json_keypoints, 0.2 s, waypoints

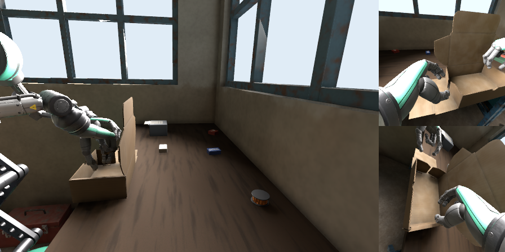R 504 -72 103, 9 -4 -99, 41 91 0, 30, tips 15 24 124, 23 69 125, 6 69 125, -10 40 66, -21 39 60. L 447 163 95, 30 -64 -71, -95 -15 -27, 40, tips 15 -19 124, 23 -74 125, 6 -74 125, -10 -40 66, -22 -40 59. Base. Camera 726 -611 360, 9 96 -25, 100 -8 2
{"right": {"points": [492.7, -67.6, 222.8, 493.8, -95.0, 103.4, 514.0, -49.6, 103.5], "thumb": [14.6, 24.5, 124.1], "index": [23.3, 69.1, 125.4], "middle": [5.9, 69.3, 124.9], "ring": [-9.9, 39.8, 66.3], "little": [-21.1, 39.5, 59.8]}, "left": {"points": [410.5, 239.3, 179.8, 418.6, 158.0, 87.0, 475.5, 167.2, 103.3], "thumb": [15.0, -19.2, 123.9], "index": [23.5, -74.4, 125.2], "middle": [6.3, -74.0, 125.0], "ring": [-9.9, -40.3, 65.8], "little": [-21.8, -39.6, 59.4]}, "base": [0.0, 0.0, 0.000]}

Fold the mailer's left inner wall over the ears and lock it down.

{"right": {"points": [504.4, -56.7, 211.0, 489.0, -80.0, 91.7, 517.0, -38.9, 90.4], "thumb": [14.8, 24.9, 124.1], "middle": [5.9, 69.3, 124.7], "ring": [-10.0, 39.8, 65.8], "little": [-20.8, 39.5, 60.0]}, "left": {"points": [387.3, 239.1, 176.3, 407.2, 178.6, 70.3, 461.6, 183.1, 94.8], "thumb": [15.2, -19.3, 124.0], "index": [23.6, -74.6, 124.8], "middle": [6.4, -74.1, 125.0], "ring": [-9.9, -40.3, 65.5], "little": [-21.6, -39.6, 59.5]}, "base": [-0.1, 0.1, 0.000]}
